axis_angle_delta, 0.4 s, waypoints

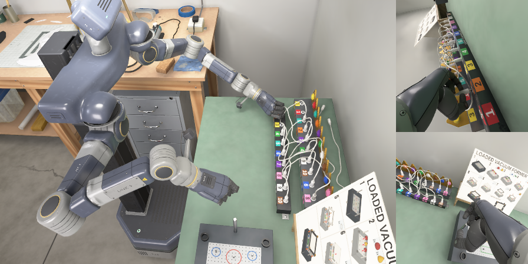R 442 -351 258, 5 26 -97, 98 -18 0, 16, tips 17 25 107, 17 69 108, 6 43 74, -10 40 66, -21 39 60. L 676 177 57, 88 15 -46, -20 98 -7, 1, tips 17 -34 106, 19 -55 108, 7 -45 63, -10 -43 55, -22 -42 51. Base. Camera 521 -798 1032, -17 65 -74, 99 13 -11

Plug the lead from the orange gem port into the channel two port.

right position: 0.0 -0.1 0.0; gripper: 1.7; thumb: 0.0 -0.1 0.0; index: 0.0 0.1 0.0; middle: 0.0 0.0 0.0; ring: 0.0 0.0 0.0; little: 0.0 -0.1 -0.1
left position: 0.0 -0.1 -0.4; rotation: -0.83 0.51 -0.22 0.1; gripper: 0.0; thumb: 0.1 -0.5 -0.3; index: 0.1 0.7 -0.3; middle: 0.0 0.1 0.0; ring: 0.0 0.1 0.1; little: 0.1 0.1 0.1
base: 0.0 0.0 0.0
